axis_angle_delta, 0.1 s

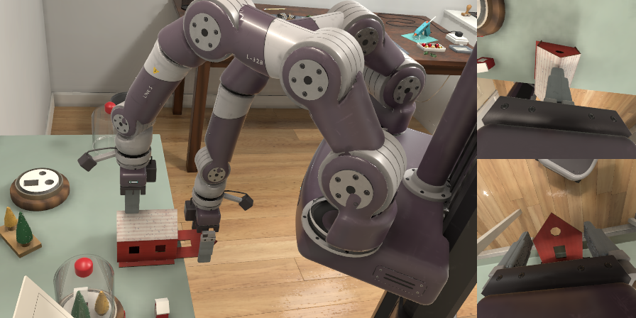R 345 42 10, 0 0 -100, -56 83 0, 94. L 477 132 123, 0 -1 -100, 56 -83 1, 0. Base. Camera 77 770 800, 23 -79 -57, -92 -37 15

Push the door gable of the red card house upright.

right position: 0.0 -0.1 -0.1
left position: 0.0 0.0 -0.4; rotation: 0.81 -0.51 0.28 0.1; gripper: 0.0
base: 0.0 0.0 0.0
